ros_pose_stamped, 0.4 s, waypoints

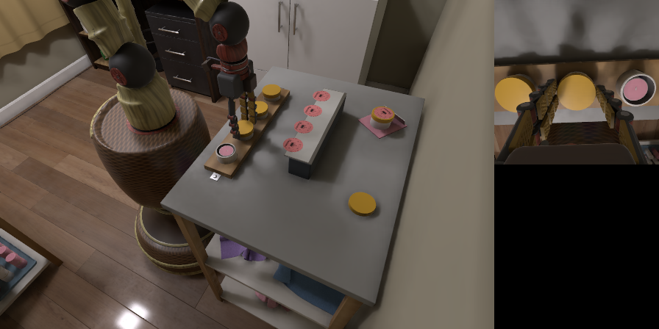R 359 -124 53, 1 0 -100, -38 -93 0, 60. Base. Camera 476 -729 601, -12 64 -76, 99 10 -7
pose: {position: {x: 0.3590, y: -0.1245, z: 0.0531}, orientation: {x: -0.981, y: 0.193, z: -0.006, w: 0.000}}
gripper: {position: 0.0603}
base: {forward: 0.0000, left: 0.0000, turn_left: 0.000}

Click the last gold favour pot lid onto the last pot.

pose: {position: {x: 0.3603, y: -0.1249, z: 0.0555}, orientation: {x: -0.981, y: 0.193, z: -0.004, w: 0.000}}
gripper: {position: 0.0684}
base: {forward: 0.0001, left: 0.0001, turn_left: 0.000}
